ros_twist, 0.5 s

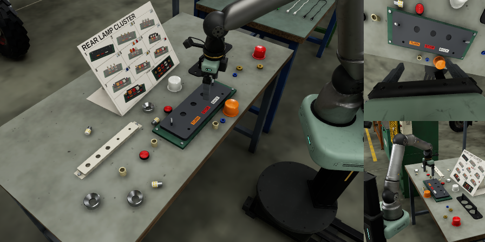R 519 55 174, 0 -1 -100, -24 -97 1, 110. Base. Camera 566 834 810, 5 -69 -73, -100 -7 1

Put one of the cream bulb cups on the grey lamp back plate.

twist: {linear: {x: -0.058, y: 0.065, z: -0.091}, angular: {x: 0.02, y: -0.01, z: -0.05}}
gripper: {position: 0.110}
cmd_vel: {linear: {x: 0.000, y: 0.000}, angular: {z: 0.000}}
